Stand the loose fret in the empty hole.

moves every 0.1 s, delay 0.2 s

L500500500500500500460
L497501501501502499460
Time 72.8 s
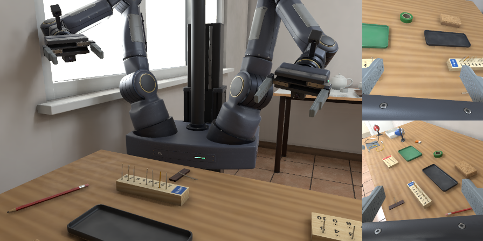C514 R435501443557531424419509443110e450449538 L555526403441547434422486560110e576448499

L493503503503504498460
L486506506505508497460
L479510509508511495461
L474512510509514493500
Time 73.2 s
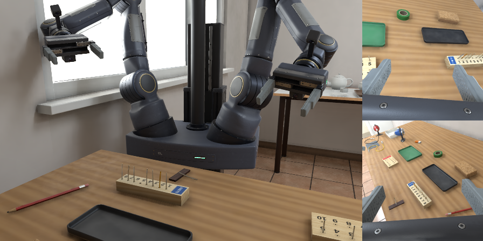C514 R435501443557532424419509443110e450449538 L553527404439550438424485563082e576448499

L473513511509515491500
L473513512508515491500
L474512511507514491500
R500499501 L474513511507515491500
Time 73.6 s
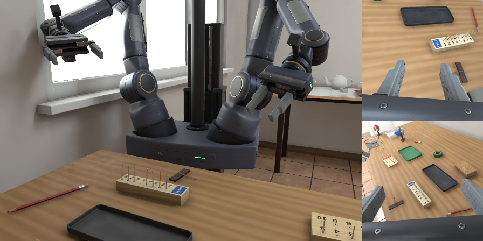C514 R435501443557532424419509443110e450449538 L543532408435563458436484575050e578448496

L475513511507515490500
L475513511506515490500
L474514511505515489500
L476514510504515489500
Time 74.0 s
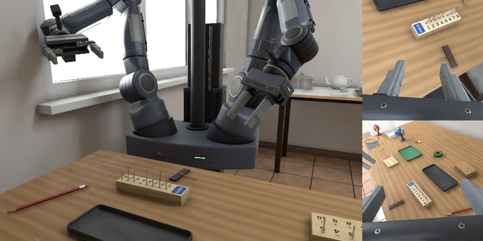C514 R435501443557532424419509443110e450449538 L531539413438576481453484587050e582448486

L477513511503515489500
L478513510503515489500
L479513510502515489500
L480514509501515488500
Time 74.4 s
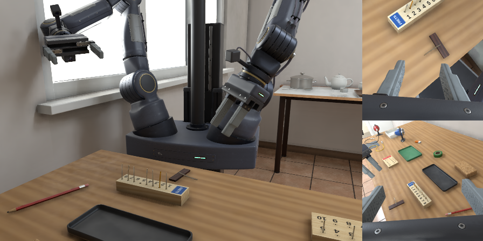C514 R434501443557532424419509443110e450449538 L522544417447585495468486594050e585449477

L481514508500515488500
L481514507499515488500
L484513507499515489500
L485513506498515489500
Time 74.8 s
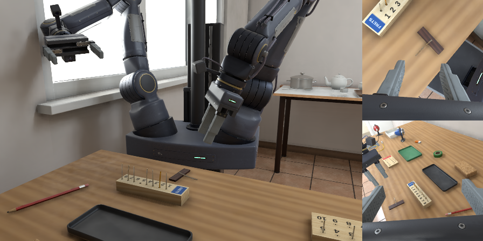C514 R434501443557532424419509443110e450449538 L513550420465593507489489599050e584453458

L486513506498515489500
L488513505497515489500
L490514504496515490500
L491514503495515490500e479508477
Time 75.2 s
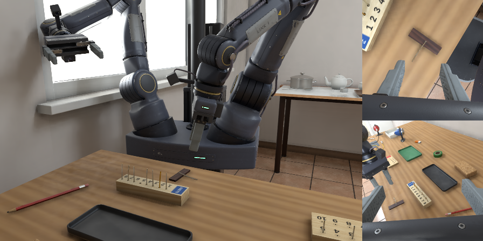C514 R434501443557532424419509443110e450449538 L507556422482598510509492599050e577456446

L493513503495515490500
L494513501495515490500
L496513501494515491500
L498513500493515491500
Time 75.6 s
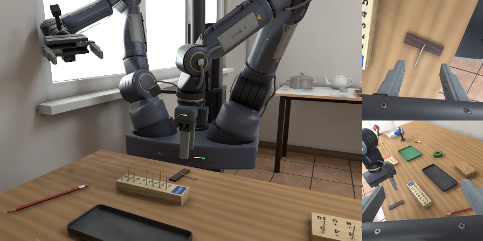C514 R434501443557532424419509443110e450449538 L504562423498600505529496595050e567460437

L500513500493515492500
L501511499494513493500
L502507500496509496500
L502503500498504498500
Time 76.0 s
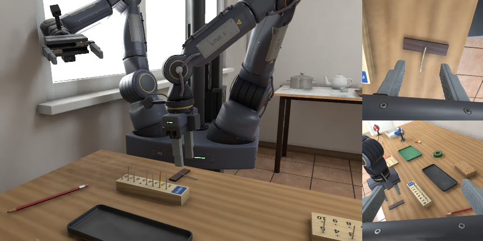C514 R434501443557532424419509443110e450449538 L503567423510599495548499588050e559461434

hold
hold
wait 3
L501499502
hold
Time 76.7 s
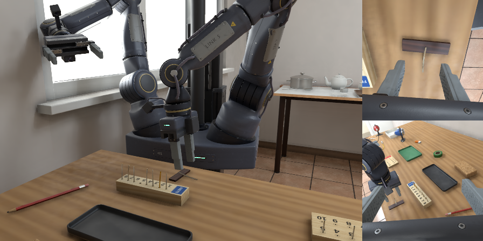C514 R434501443557532424419509443110e450449538 L503568422512599493551500586050e557461434

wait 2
L501499500500500500461
L502501500
L502504500
L502506501
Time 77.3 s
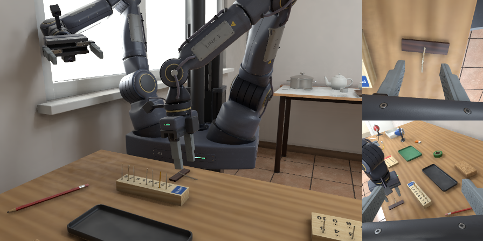C514 R434501443557532424419509443110e450449538 L503568423512599493551500586050e557461434

L502505500
L502504500499501499500
L502505500
L501505501
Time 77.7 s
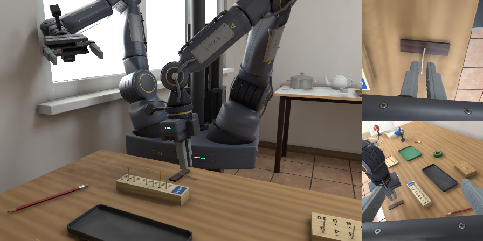C514 R434501443557532424419509443110e450449538 L504570422512599493551500586011e557462433

L502505500
L502505500
L502505500
L501505501
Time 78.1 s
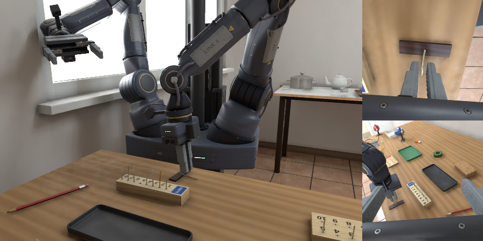C514 R434501443557532424419509443110e450449538 L504572422512599493552500585011e556463432

L501505501
L501505501
L501505501
L501505501
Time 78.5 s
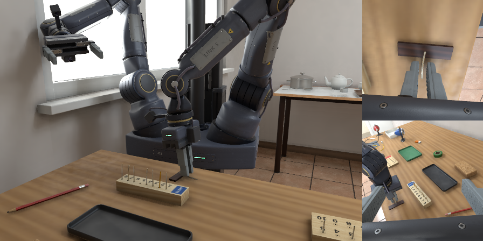C514 R434501443557532424419509443110e450449538 L504575422512599493552500585011e555463431

L500505501
L500504501e498505495
L501499501
L500499501
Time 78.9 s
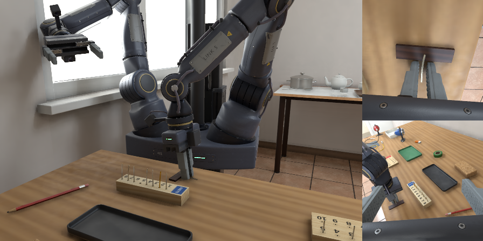C514 R434501443557532424419509443110e450449538 L505577422513599492552500585011e554464430

hold
hold
hold
hold
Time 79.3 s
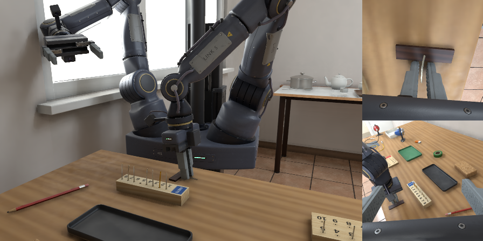C514 R434501443557532424419509443110e450449538 L504577422513599493552500585011e554465430

L501500500500500500489
hold
hold
hold
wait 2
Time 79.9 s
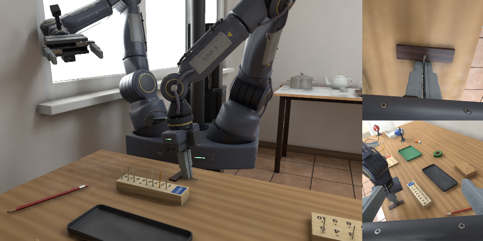C514 R434501443557532424419509443110e450449538 L504577422513599493552500585002e554465430

L500494501501500502500
L500489500502498504500
L498485499505496509500
L497484499507493513500
L496484498508492515500
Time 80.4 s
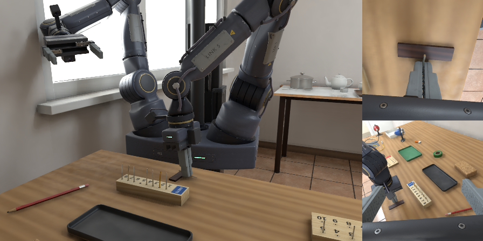C514 R434501443557532424419509443110e450449538 L504575422510599494551500586001e556464431

L495485497508492516500
L494485496507491516500
L494486496506490516500
L493488497506490516500
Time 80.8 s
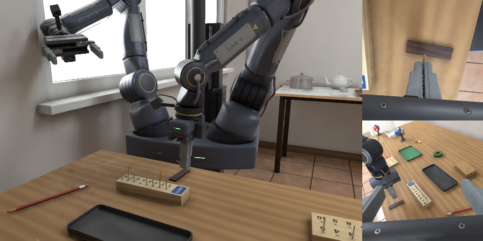C514 R434501443557531424419509443110e450449538 L502568421490599505542500591001e569463433

L492489496505490516500
L491490496504489516500
L490490495504488515500
L490491495503488515500
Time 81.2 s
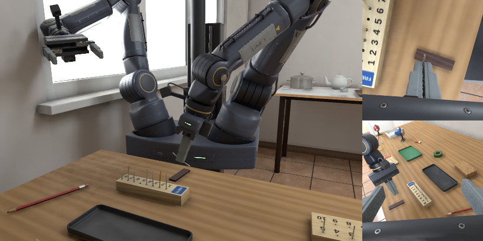C514 R434501443557532424419509443110e450449538 L499563419464593510527500596001e580463436

L491492495502488515500
L491493495501487515500
L490494495501486515500
L489495495500486514500
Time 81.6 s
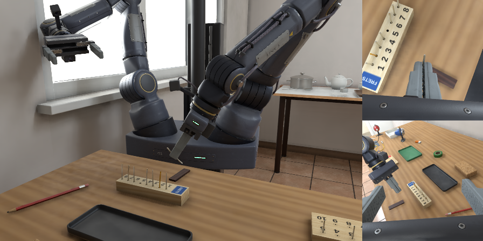C514 R434501443557532424419509443110e450449538 L495560417447584506512500599001e585465437

L490496495499486513500
L490497495498486512500
L490498495498485512500
L490498495498484512500
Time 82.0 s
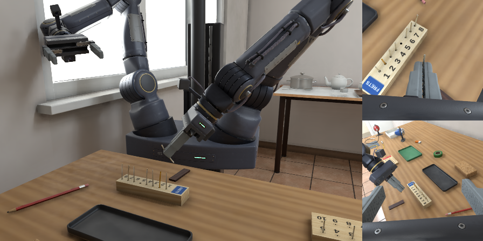C514 R434501443557532424419509443110e450449538 L491558414431572494492500600001e590467437

L490498496497484512500
L491499496496484511500
L491499496496483510500e480505484
L492500496496483509500e474506481
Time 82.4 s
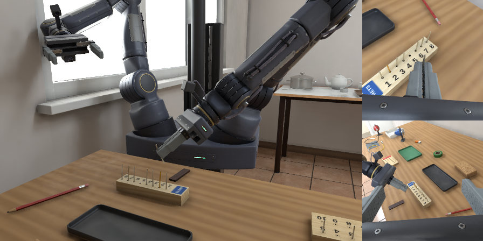C514 R434501443557532424419509443110e450449538 L487557412423559476470500595001e590470433

L492500496495483508500
L493501495494482508500
L494501496494482507500
L495502496495482506500
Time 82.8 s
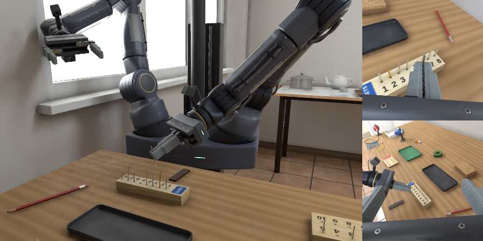C514 R434501443557532424419509443110e450449538 L483557410424547455449500586001e580473425

L496502496495482506500
L496502496494482505500
L497502497494481504500
L497502498494481504500
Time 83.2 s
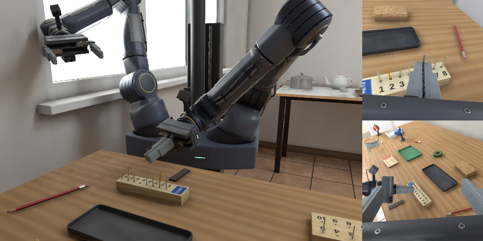C514 R434501443557532424419509443110e450449538 L480559408436535432427500568001e560486412

L498501498494483504500
L500501499496487502500
L501501500497491501500
L501500500
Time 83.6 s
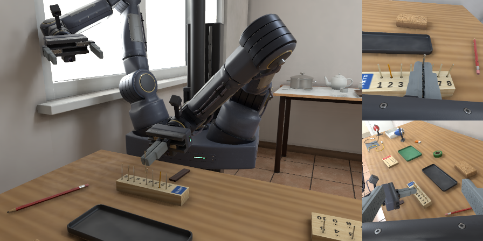C514 R434501443557532424419509443110e450449538 L479560407454527415412500548001e542496408

hold
hold
hold
L500499500
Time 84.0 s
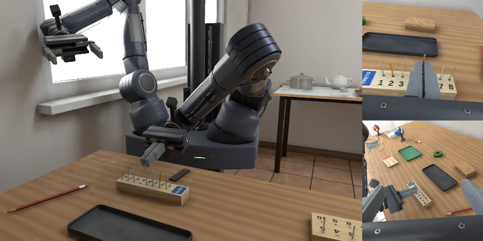C514 R434501443557532424419509443110e450449538 L479560407459525412410501543001e539497408

L499500498
L498500496
L498500495499500500500
L499499496
L499500496499500500500
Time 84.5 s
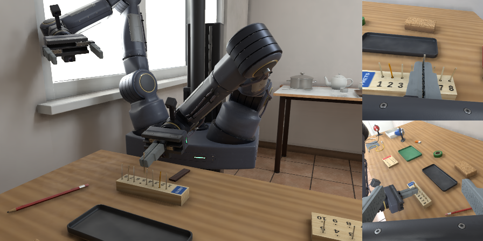C514 R434501443557532424419509443110e450449538 L479560406458525413410501543001e540497408

L499500496499499500500
L498501496
L498501497499500500500
L499502497498500500500
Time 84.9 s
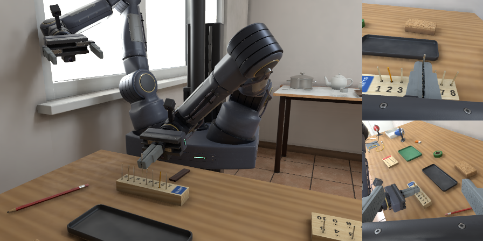C514 R434501443557532424419509443110e450449538 L478560404459524412410501543001e540497408

L500503498
L499504499
L500503500
L500503500
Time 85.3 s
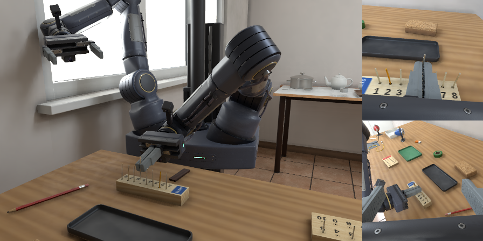C514 R434501443557532424419509443110e450449538 L477562402459522411409502542001e539499408

L501503500
L501503501
L501502501
L501502501
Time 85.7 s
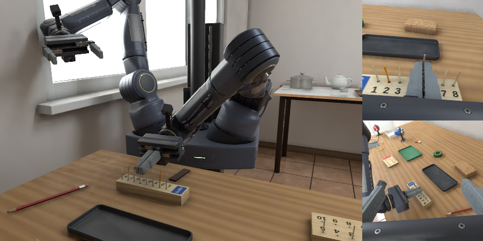C514 R434501443557532424419509443110e450449538 L477563402459522411409502542001e538500407

L501503500
L501505500
L501505501
L501505501
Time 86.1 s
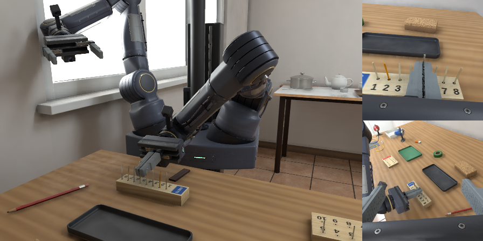C514 R434501443557532424419509443110e450449538 L477564402459522411409502542001e538501407

L500505501
L500505501
L501504501
hold
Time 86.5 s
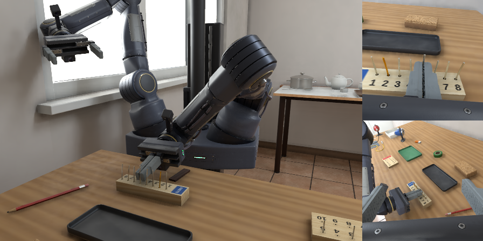C514 R434501443557532424419509443110e450449538 L477567402459522411409502542001e537503407

hold
hold
L500499501500500500510
L500499501500500500507
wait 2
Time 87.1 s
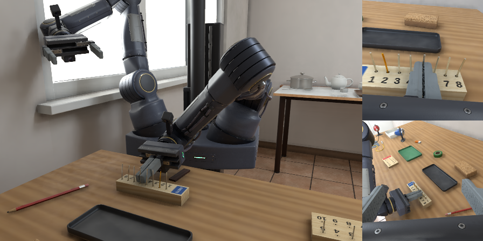C514 R434501443557532424419509443110e450449538 L477568402459522411409502542001e536504406

hold
hold
L502499502
L504497505
L506493511501500499540
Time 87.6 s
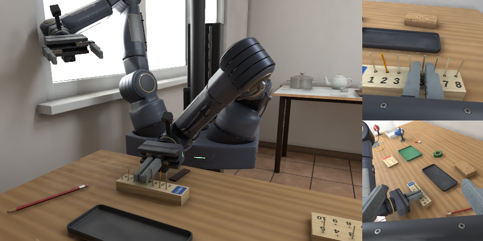C514 R434501443557532424419509443110e450449538 L477568402459522411409502542006e536504406

L508488517504500498540e501487505
L510480523508500496540
L512472527512500495540
L514466527514499495540
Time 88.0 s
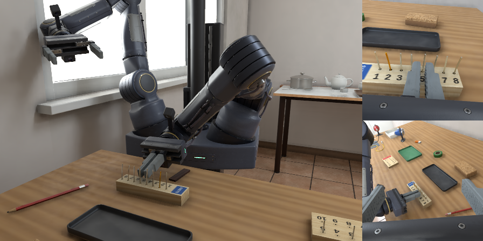C514 R434501443557531424419509443110e450449538 L479565407460527412409503542016e537499408

L513462526515499495540
L510465522512500496540
L507473516508500497540
L504485509505500498529
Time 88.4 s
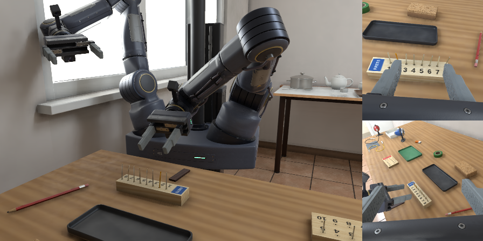C514 R434501443557531424419509443110e450449538 L484553416463544418409501542067e547487412

L502493504
hold
hold
hold
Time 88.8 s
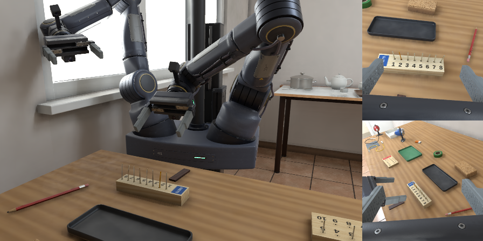C514 R434501443557531424419509443110e450449538 L485545421464552422409501542110e554479416

hold
hold
hold
hold
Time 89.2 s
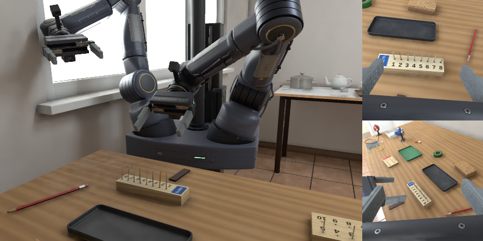C514 R434501443557532424419509443110e450449538 L485545421464551422409501542110e554479416

hold
hold
hold
hold
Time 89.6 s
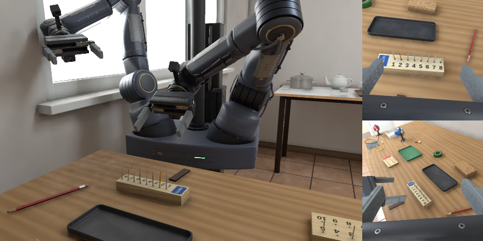C514 R434501443557532424419509443110e450449538 L485545421464551422409501542110e554479416

done
